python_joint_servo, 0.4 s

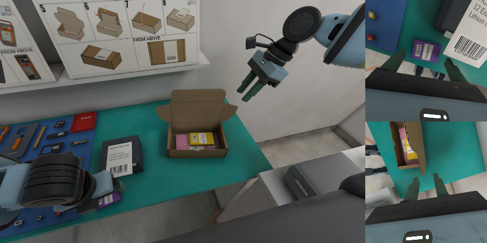R joints 136 60 -106 95 117 -75 -52, 529 -302 196, 5 38 -92, 99 -12 0, 35. L joints 103 48 -94 137 65 -88 100, 359 177 41, 14 1 -99, 18 -98 2, 95. Torso joints 401. Base. Head -13 49. Camera 192 -18 503, 64 -15 -75, -22 -97 0
right.servo_j([2.377, 1.054, -1.858, 1.664, 2.040, -1.304, -0.909])
right.gripper.move(0.035)
left.servo_j([1.791, 0.846, -1.632, 2.398, 1.133, -1.534, 1.749])
left.gripper.move(0.095)
torso.move(0.401)
base.move(0.000, 0.000, 0.000)
head.move(-0.226, 0.850)

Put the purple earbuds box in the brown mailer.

right.servo_j([2.379, 1.055, -1.858, 1.665, 2.041, -1.305, -0.908])
left.servo_j([1.764, 0.845, -1.688, 2.370, 1.064, -1.486, 1.744])
